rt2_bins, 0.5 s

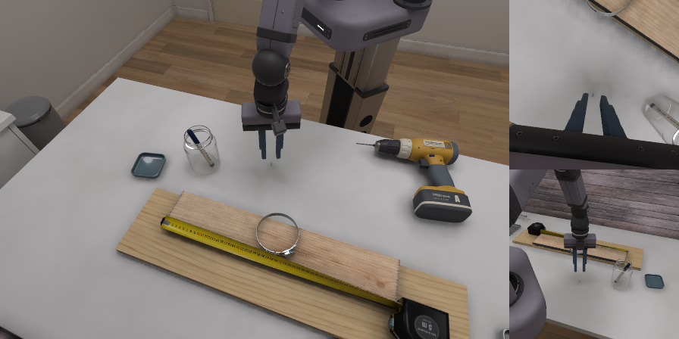R 378 250 77, -3 -6 -100, 92 -40 -1, 26. Camera 599 696 670, -22 -56 -80, -91 41 -4

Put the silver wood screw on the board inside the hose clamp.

0 125 120 115 126 128 128 209
